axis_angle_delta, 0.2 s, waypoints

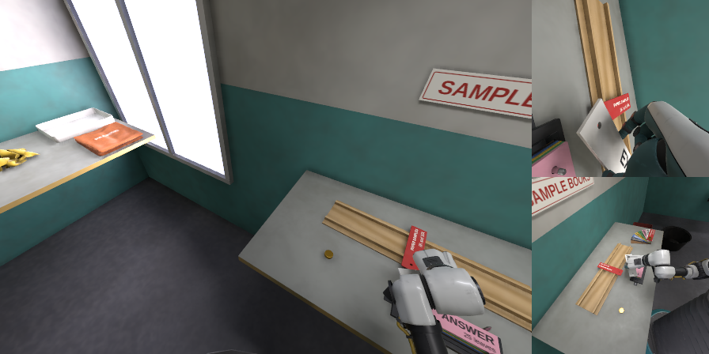R 391 -392 92, 3 -55 -83, 100 3 2, 29, tips 15 16 124, 15 75 125, 6 45 63, -10 42 56, -22 42 51. Base. Camera 79 7 662, 76 11 -64, 14 -99 0

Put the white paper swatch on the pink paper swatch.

position: -2.8 -0.8 0.1; rotation: -0.09 0.03 -0.99 10.6; gripper: 1.4; thumb: 0.1 1.8 -0.3; index: 0.2 -1.7 -0.3; middle: 0.0 0.0 0.0; ring: 0.0 0.0 0.0; little: 0.0 0.0 0.0
base: 0.0 0.0 0.0
